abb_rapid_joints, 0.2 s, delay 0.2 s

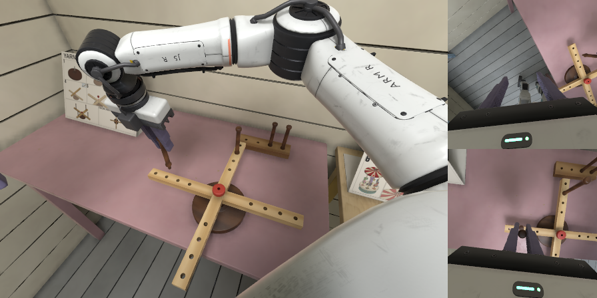R joints 102 12 -101 77 -90 91 -65, 548 -85 1019, 16 -20 -97, -79 -62 0, 19. L joints 111 44 -88 97 108 -105 72, 450 220 1140, 0 0 -100, 29 -96 0, 80. Torso joints 407. Base. Head -30 45. Camera 141 -40 1378, 61 -35 -71, -50 -87 0
T_ROB_R: MoveAbsJ [102.2,12.5,-101.2,76.5,-90.0,90.9,-65.2], vmax, fine, tool0;
T_ROB_R: g_MoveTo 19.0;
T_ROB_L: MoveAbsJ [111.1,44.5,-87.9,96.8,107.5,-104.9,72.0], vmax, fine, tool0;
T_ROB_L: g_MoveTo 79.6;
Set_torso [407.0];
Set_base [0.0,0.0,0.0];
Set_head [-29.8,45.0];

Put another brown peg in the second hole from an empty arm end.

T_ROB_R: MoveAbsJ [101.1,10.7,-101.7,76.2,-91.2,89.6,-65.5], vmax, fine, tool0;
T_ROB_R: g_MoveTo 0.0;
T_ROB_L: MoveAbsJ [111.1,44.5,-87.9,96.8,107.5,-104.9,71.9], vmax, fine, tool0;
Set_base [0.0,-0.1,0.0];
Set_head [-29.6,45.0];
